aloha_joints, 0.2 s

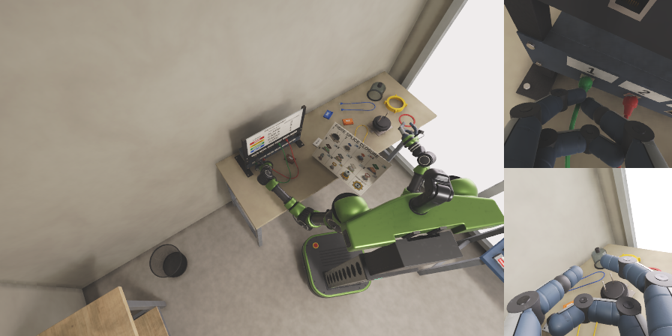R joints 25 0 140 57 -63 74, 570 -340 1238, 95 -27 -15, -30 -92 -25, 0, tips 0 -14 147, 12 22 147, -12 -22 98. L joints 36 14 91 -130 70 -103, 623 505 923, 56 28 -78, 60 -79 15, 0, tips 0 1 145, 12 -10 145, -12 20 99. Torso joints 648. Base. Camera -200 611 2552, 45 -3 -89, -15 -99 -5
[0.635, 0.247, 1.580, -2.276, 1.227, -1.800, 0.00, 0.000, 0.001, 0.145, 0.012, -0.010, 0.145, -0.012, 0.020, 0.099, 0.445, 0.000, 2.447, 0.992, -1.095, 1.294, 0.00, 0.000, -0.014, 0.147, 0.012, 0.022, 0.147, -0.012, -0.022, 0.098, 0.648, 0.000, 0.000, 0.000]

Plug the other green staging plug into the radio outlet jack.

[0.634, 0.257, 1.560, -2.266, 1.229, -1.817, 0.00, 0.000, -0.002, 0.144, 0.012, -0.002, 0.143, -0.012, 0.022, 0.097, 0.441, 0.003, 2.443, 0.988, -1.094, 1.295, 0.00, 0.000, -0.014, 0.147, 0.012, 0.022, 0.147, -0.012, -0.022, 0.097, 0.648, 0.000, 0.000, 0.000]
